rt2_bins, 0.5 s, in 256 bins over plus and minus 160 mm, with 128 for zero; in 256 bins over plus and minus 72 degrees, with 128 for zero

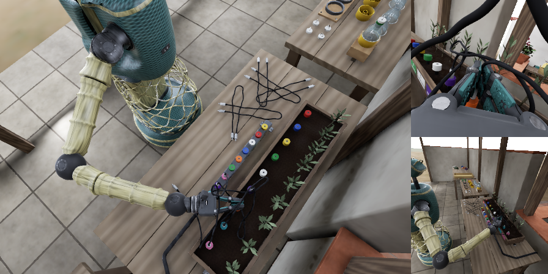R 902 -442 155, 81 58 -1, 58 -81 1, 6. Camera 931 -605 1100, -28 30 -91, 81 59 -5

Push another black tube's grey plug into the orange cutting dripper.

0 128 130 122 126 130 128 255
